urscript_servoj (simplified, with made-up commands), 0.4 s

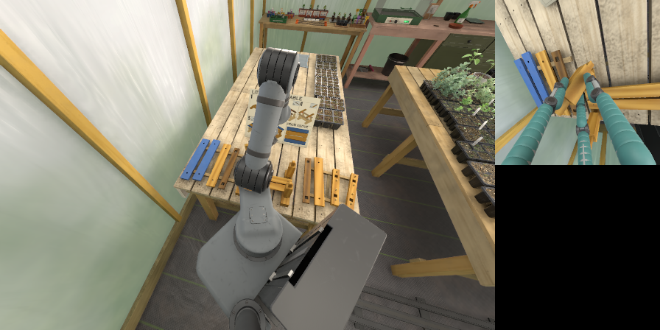R joints 41 26 24 133 43 32 93, 388 -331 156, 36 8 -93, -52 -81 -27, 38. Torso joints 787. Base. Camera -9 116 833, 41 -42 -81, -72 -70 0
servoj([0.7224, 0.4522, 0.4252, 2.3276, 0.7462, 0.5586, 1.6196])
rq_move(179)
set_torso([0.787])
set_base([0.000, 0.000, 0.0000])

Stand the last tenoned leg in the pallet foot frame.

servoj([0.7953, 0.5262, 0.5492, 2.3644, 0.8631, 0.7272, 1.4634])
rq_move(196)
set_base([0.000, 0.000, 0.0001])
